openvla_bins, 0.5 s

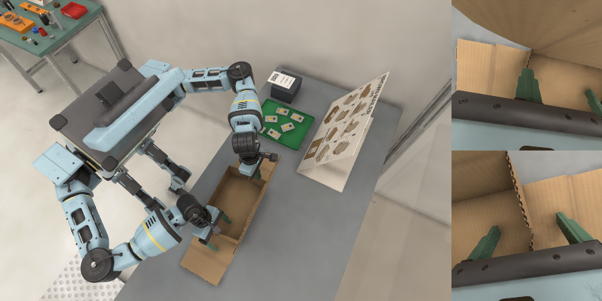R -17 312 1013, 48 61 63, -45 79 -42, 100. L 123 98 1047, 29 59 75, -47 77 -43, 0. Base. Camera 1864, -7 -51 -86

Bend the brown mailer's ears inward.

128 127 127 127 128 129 145 128 128 128 128 128 128 1 128 128 128
